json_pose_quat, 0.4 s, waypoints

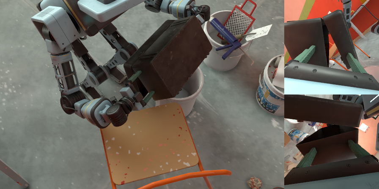R 538 -115 742, -18 97 -13, -68 -2 74, 105. L 429 285 641, 16 -98 11, -46 -17 -87, 103. Camera 1070 -650 1975, -35 34 -87, 71 71 -1
{"right": {"position": [0.538, -0.115, 0.742], "rotation": [0.179, -0.334, 0.675, 0.633], "gripper": 0.105}, "left": {"position": [0.429, 0.285, 0.641], "rotation": [0.126, 0.215, -0.631, 0.734], "gripper": 0.103}}

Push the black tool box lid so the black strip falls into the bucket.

{"right": {"position": [0.531, -0.097, 0.743], "rotation": [0.177, -0.335, 0.664, 0.645]}, "left": {"position": [0.429, 0.265, 0.644], "rotation": [0.122, 0.207, -0.621, 0.746], "gripper": 0.105}}
